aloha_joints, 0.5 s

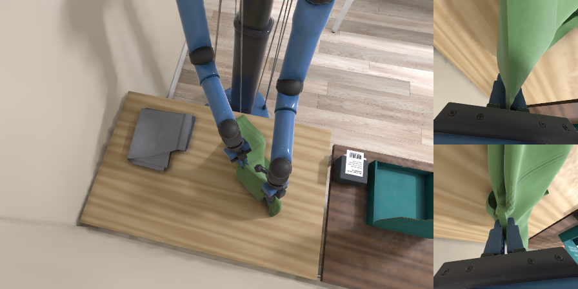R joints -40 18 73 11 -67 -15, 484 174 158, 21 40 -89, -80 59 7, 11. L joints 12 13 79 -3 -72 44, 578 330 138, 32 11 -94, -79 58 -20, 9. Torso joints 837. Base. Camera 801 199 1280, -30 -14 -94, -36 93 -2
[0.206, 0.222, 1.379, -0.048, -1.255, 0.762, 0.10, -0.701, 0.319, 1.273, 0.184, -1.162, -0.257, 0.12, 0.837, 0.000, 0.000, 0.000]

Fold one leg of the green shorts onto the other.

[0.209, 0.232, 1.360, -0.045, -1.242, 0.759, 0.08, -0.699, 0.322, 1.261, 0.176, -1.148, -0.260, 0.06, 0.837, 0.000, 0.000, 0.001]
